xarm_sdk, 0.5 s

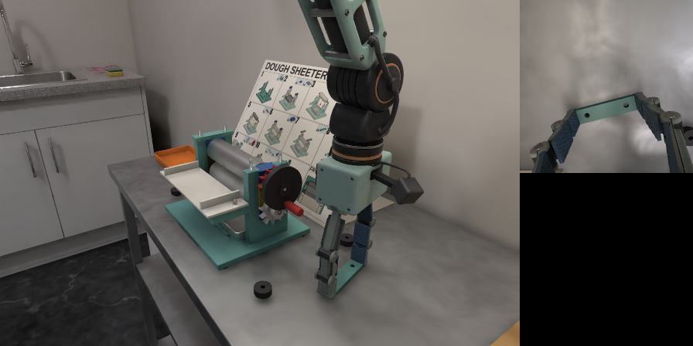R 524 -83 820, 0 1 -100, -96 -27 0, 83. Base. Camera 186 -389 1171, 49 78 -40, 84 -54 -2
arm.set_servo_cartesian([524.4, -82.9, 819.7, -179.9, 0.7, -74.3])
arm.set_gripper_position(513)
base.move(0.0, 0.0, 0.0)

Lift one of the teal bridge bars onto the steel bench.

arm.set_servo_cartesian([524.3, -82.6, 818.3, -179.9, 0.6, -74.3])
arm.set_gripper_position(596)
base.move(0.0, 0.1, 0.0)
